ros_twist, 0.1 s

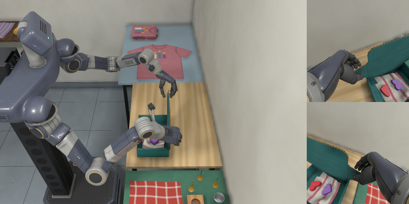R 592 -138 207, 0 42 -91, 100 1 0, 17, tips 15 30 125, 21 61 126, 4 63 125, -12 62 122, -28 67 110. L 592 140 206, 0 -42 -91, -100 0 0, 21, tips 15 -27 124, 21 -63 125, 4 -63 125, -13 -63 122, -28 -66 109. Base. Camera 523 -896 1178, -1 71 -70, 100 0 -1

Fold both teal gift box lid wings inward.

right_twist: {linear: {x: 0.007, y: 0.007, z: -0.012}, angular: {x: 0.00, y: 0.00, z: 0.00}}
right_gripper: {position: 0.009}
right_thumb: {thumb_x: 0.001, thumb_y: 0.023, thumb_z: 0.000}
right_index: {index_x: 0.000, index_y: -0.018, index_z: 0.001}
right_middle: {middle_x: 0.000, middle_y: -0.014, middle_z: 0.000}
right_ring: {ring_x: 0.000, ring_y: -0.017, ring_z: 0.000}
right_little: {little_x: -0.002, little_y: -0.017, little_z: 0.000}
left_twist: {linear: {x: -0.001, y: -0.004, z: 0.000}, angular: {x: 0.00, y: 0.00, z: 0.00}}
left_gripper: {position: 0.014}
left_thumb: {thumb_x: 0.000, thumb_y: 0.000, thumb_z: 0.000}
left_index: {index_x: 0.000, index_y: 0.014, index_z: 0.000}
left_middle: {middle_x: 0.000, middle_y: 0.013, middle_z: 0.000}
left_ring: {ring_x: 0.000, ring_y: 0.014, ring_z: 0.000}
left_little: {little_x: 0.000, little_y: 0.014, little_z: 0.000}
cmd_vel: {linear: {x: 0.000, y: 0.000}, angular: {z: 0.00}}
